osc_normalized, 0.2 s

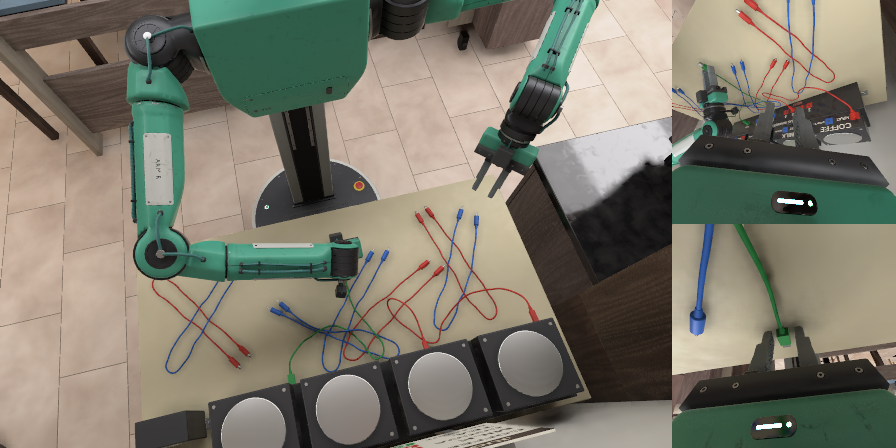R 389 18 15, -51 1 -86, -2 -100 0, 29. L 430 354 259, 35 -36 -86, 72 69 0, 26. Base. Camera 801 -32 1098, -40 5 -91, 23 97 -4

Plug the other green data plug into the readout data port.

[0.000, 0.000, 0.000, 0.000, 0.000, 0.000, 0.47, 0.000, 0.000, 0.000, 0.000, 0.000, 0.000, 0.53, 0.000, 0.000, 0.000]
